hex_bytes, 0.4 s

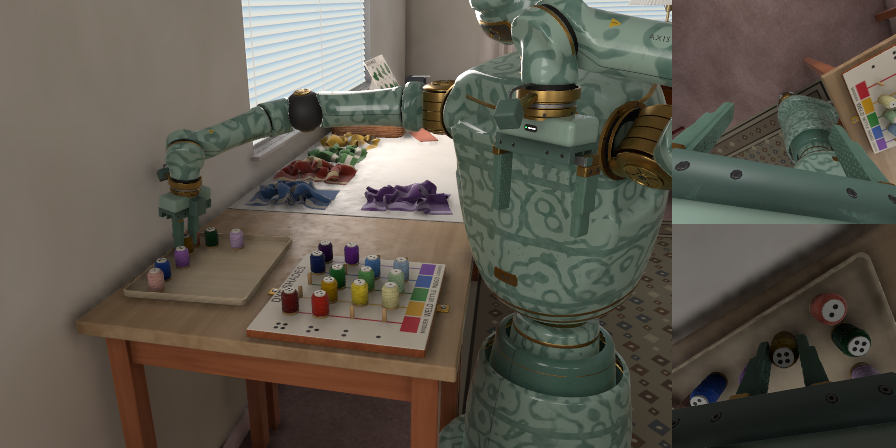R -346 483 1229, -13 99 8, 51 0 86, 30. L 240 248 696, 0 100 0, -51 0 86, 110. Base. Camera 524, -1 35 94, 100 3 0

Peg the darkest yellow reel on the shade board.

4F775B5C5800800800C60800800800800800800000800800800
